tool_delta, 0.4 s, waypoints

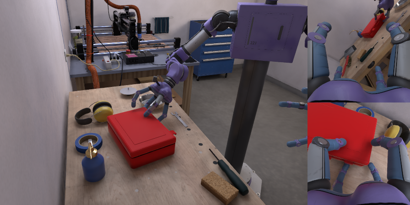R -41 553 930, -63 61 -48, -21 45 87, 106, tips 0 -63 179, 62 0 179, 0 62 179, -62 0 179. L 515 413 661, -100 7 2, 2 0 100, 195, tips 0 110 179, 110 0 179, 0 -110 179, -110 0 179. Camera 624, 0 47 88, 100 -1 0

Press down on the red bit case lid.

R495504507501502499499t500500500i500500500m500500500r500500500 L500500500
